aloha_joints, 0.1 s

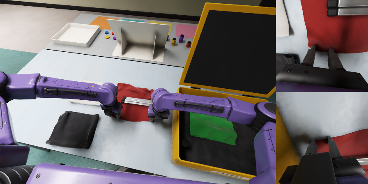R joints 74 34 84 114 -78 -99 -69, 394 -63 18, 1 0 -100, -1 100 0, 37. L joints 100 47 57 121 -76 -76 -101, 399 165 18, 0 0 -100, -27 -96 0, 38. Torso joints 678. Base. Head 6 54. Camera 122 7 644, 58 6 -81, 10 -100 0
[1.749, 0.825, 0.988, 2.107, -1.331, -1.326, -1.762, 0.40, 1.295, 0.602, 1.472, 1.988, -1.364, -1.719, -1.203, 0.40, 0.678, 0.000, 0.000, 0.000, 0.100, 0.950]

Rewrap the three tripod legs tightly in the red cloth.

[1.743, 0.823, 0.986, 2.103, -1.338, -1.320, -1.763, 0.40, 1.291, 0.600, 1.469, 1.984, -1.372, -1.714, -1.207, 0.40, 0.678, 0.000, 0.000, 0.000, 0.100, 0.951]
